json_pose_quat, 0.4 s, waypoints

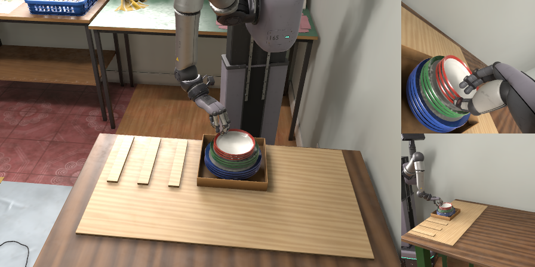R 374 -246 112, 29 17 -94, 82 47 34, 16, tips 12 25 105, 20 54 105, 5 53 105, -8 34 55. Base. Camera 1228 -450 796, -77 13 -62, 16 99 1
{"arm": {"position": [0.374, -0.246, 0.112], "rotation": [0.085, 0.493, 0.854, 0.147], "gripper": 0.016, "thumb": [0.012, 0.025, 0.105], "index": [0.020, 0.054, 0.105], "middle": [0.005, 0.053, 0.105], "ring": [-0.008, 0.034, 0.055]}, "base": [0.000, 0.000, 0.000]}

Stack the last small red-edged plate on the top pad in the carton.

{"arm": {"position": [0.373, -0.269, 0.162], "rotation": [0.085, 0.493, 0.853, 0.147], "gripper": 0.029, "thumb": [0.012, 0.018, 0.105], "index": [0.020, 0.061, 0.105], "middle": [0.005, 0.060, 0.105]}}
